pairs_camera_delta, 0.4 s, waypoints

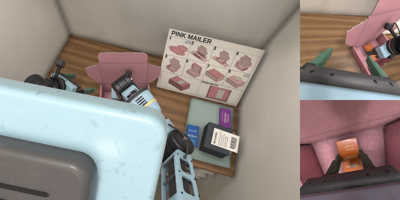R -119 3 986, -6 28 96, 100 -2 7, 55. L -290 -72 864, 39 -15 91, 81 53 -26, 105. Base. Camera 915, 6 -44 -90

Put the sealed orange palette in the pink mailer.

R: position x=+0 y=+2 z=+4 rotation rx=+0.0 ry=-0.5 rz=+0.3 grip=+15 | L: position x=+0 y=+0 z=-1 rotation rx=+0.1 ry=+0.0 rz=+0.0 | base forward=+0 left=+0 turn_left=+0.0
